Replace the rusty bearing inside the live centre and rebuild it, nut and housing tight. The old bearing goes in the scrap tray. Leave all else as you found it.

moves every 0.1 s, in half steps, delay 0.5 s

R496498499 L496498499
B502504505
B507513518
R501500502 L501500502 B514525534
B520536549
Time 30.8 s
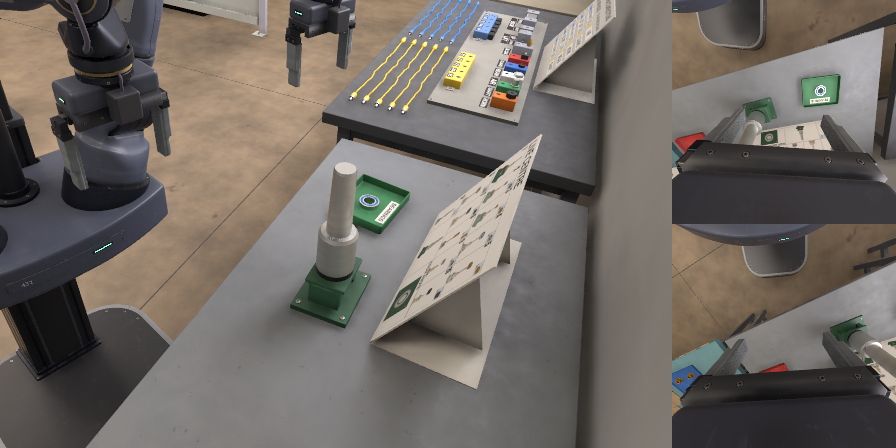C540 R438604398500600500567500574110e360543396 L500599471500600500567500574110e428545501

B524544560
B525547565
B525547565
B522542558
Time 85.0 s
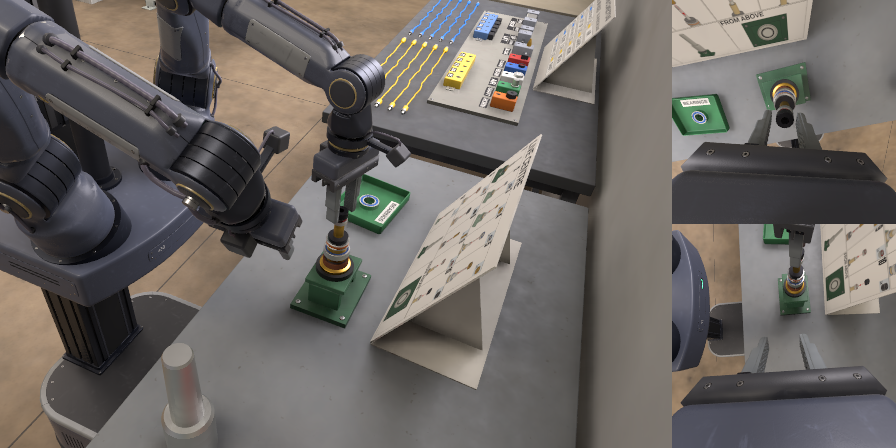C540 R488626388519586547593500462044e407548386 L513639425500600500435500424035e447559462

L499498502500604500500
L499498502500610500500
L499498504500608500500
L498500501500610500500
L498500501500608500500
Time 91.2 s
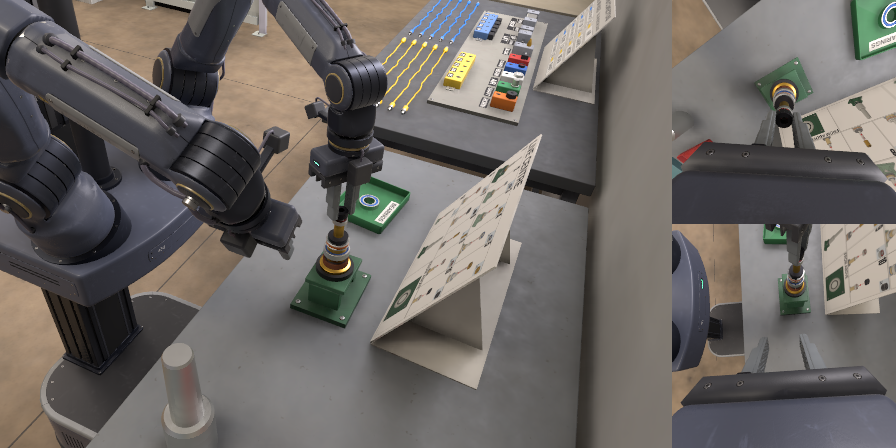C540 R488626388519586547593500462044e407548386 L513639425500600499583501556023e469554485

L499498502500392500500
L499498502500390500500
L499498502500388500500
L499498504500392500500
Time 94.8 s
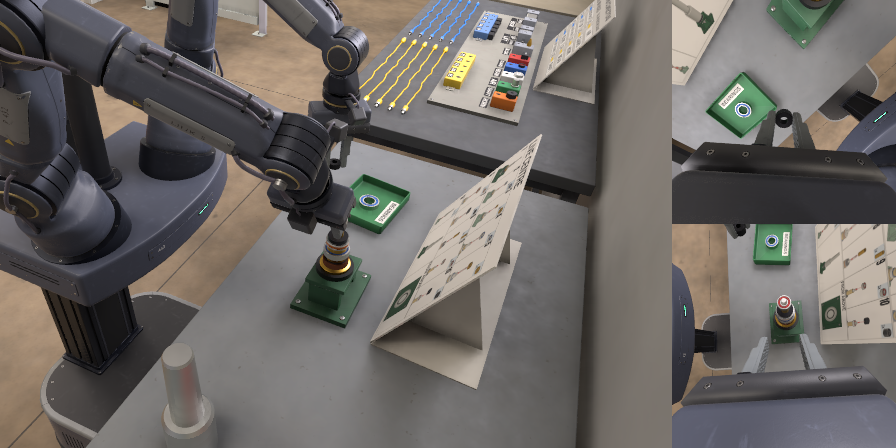C540 R507634410518587547593501462044e424552390 L511648476499600500402500482023e450544495

R510510524 L496578544500512500500
R507512521 L496578530
R502516513 L495568517
R500516508 L498550508
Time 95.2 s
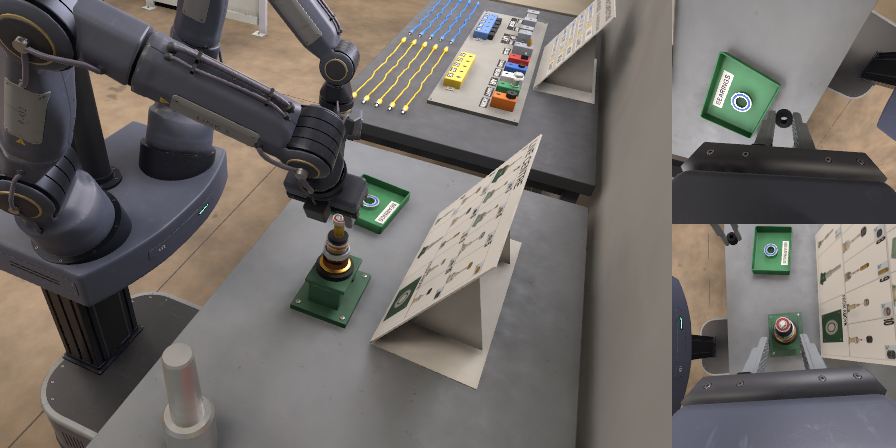C540 R511636419518587547593501462044e428553393 L510662494500600500401500512023e458545504

R498512506 L498532501
R499506502501500498460 L498516499500500500520
R498502499501500498460
R496500499500500500460
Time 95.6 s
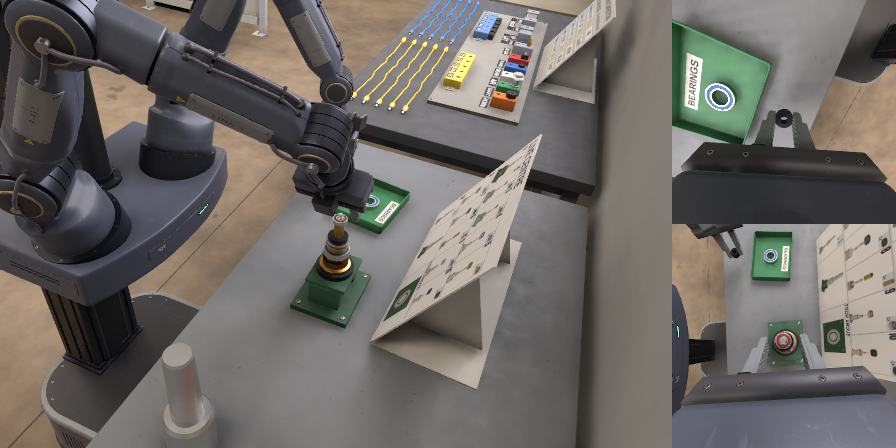C540 R514638425519587546593500462044e432554395 L510679504499600500402499521023e472551504

hold
R498498501500500500460
R498498499500500500473
R500498500
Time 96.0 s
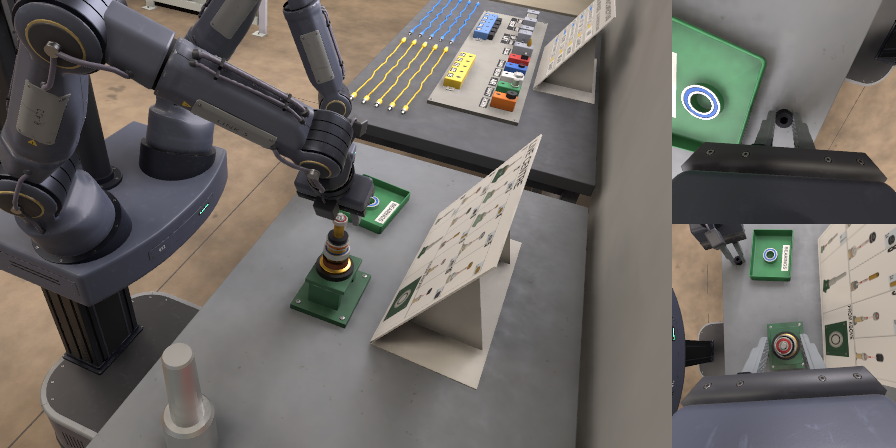C540 R514641426519586547593500462044e433554395 L509687505499600500402499521023e480556503

hold
hold
hold
hold
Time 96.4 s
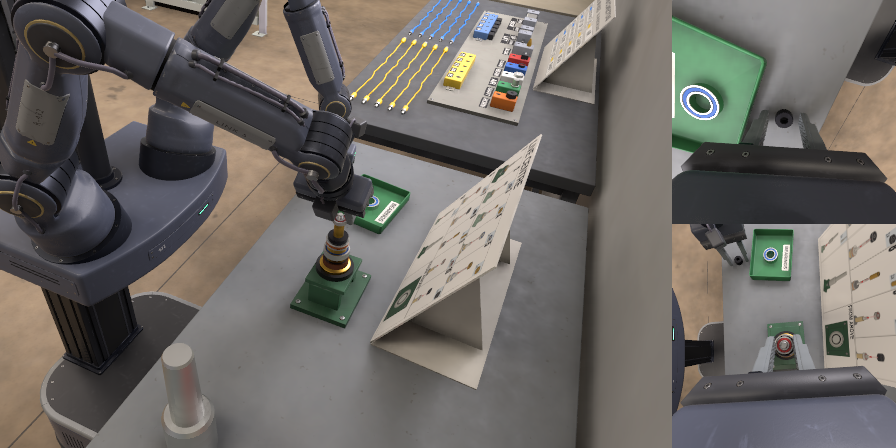C540 R514641426519586547593500462025e433554395 L509687505499600500402499521043e480556503

hold
hold
L499498498
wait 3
R500492500 L498488499
R500484500 L498472499
R500470500 L498448501
